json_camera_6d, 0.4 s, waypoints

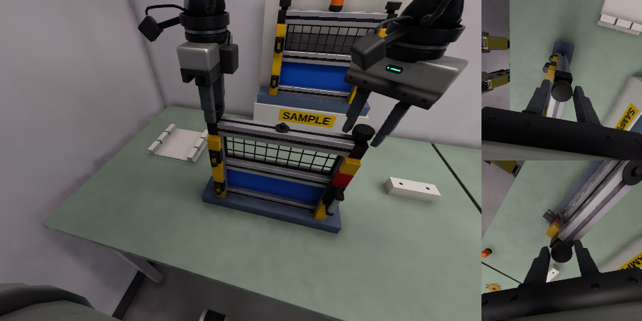R 211 -50 317, 0 70 71, -63 -55 55, 40. L -51 -100 365, 0 71 71, 27 -68 68, 40. Base. Head 15 45. Camera 480, 0 -71 -71
{"right": {"position": [0.211, -0.050, 0.317], "rotation": [-0.777, 0.449, -0.441, -0.630, -0.550, 0.548], "gripper": 0.040}, "left": {"position": [-0.051, -0.100, 0.365], "rotation": [-0.963, -0.190, 0.189, 0.268, -0.682, 0.681], "gripper": 0.040}, "base": [0.000, 0.000, 0.000], "head": [0.260, 0.785]}

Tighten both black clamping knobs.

{"right": {"position": [0.211, -0.050, 0.316], "rotation": [-0.777, 0.449, -0.441, -0.629, -0.551, 0.549], "gripper": 0.000}, "left": {"position": [-0.051, -0.100, 0.365], "rotation": [-0.962, -0.193, 0.192, 0.272, -0.681, 0.680], "gripper": 0.000}, "base": [0.000, 0.000, 0.000], "head": [0.260, 0.785]}
